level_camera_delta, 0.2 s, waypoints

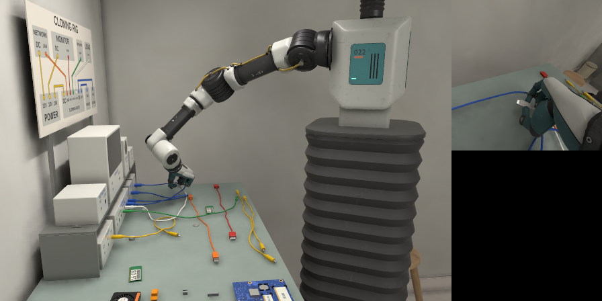R -191 434 1346, -26 92 31, 70 -5 72, 1, tips 18 35 106, 19 58 108, 6 45 62, -10 42 56, -22 42 51. Base. Camera 470, 0 21 98, 100 0 0

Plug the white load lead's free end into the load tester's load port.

R500500500500501500499t500504498i501494497m500500500r500500500l501499501 B500499500
